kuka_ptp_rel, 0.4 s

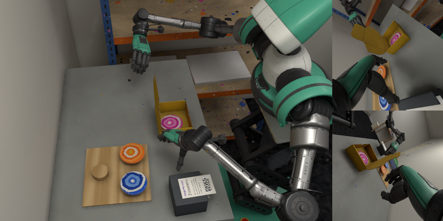R joints 57 52 -29 81 114 -87 -96, 550 -251 175, 36 35 -87, -30 92 24, 32, tips 15 23 124, 21 70 125, 4 70 125, -12 71 122, -27 73 109. L joints 39 60 -31 124 78 -66 -40, 458 156 106, 31 4 -95, -17 99 -1, 96, tips 15 18 120, 21 -108 123, 4 -111 122, -13 -112 118, -28 -107 100. Torso joints 222. Base. Camera 567 885 1068, -8 -70 -71, -99 11 0

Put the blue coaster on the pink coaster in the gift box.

R: PTP_REL {A1 -0.08, A2 0.09, A3 0.05, A4 0.19, A5 0.04, A6 0.06, A7 0.06}
R: GRIP(32.2)
L: PTP_REL {A1 9.06, A2 -9.04, A3 -2.57, A4 -20.37, A5 0.11, A6 -3.51, A7 -9.15}
L: SET_little({little_x -0.2, little_y -1.5, little_z -1.2})
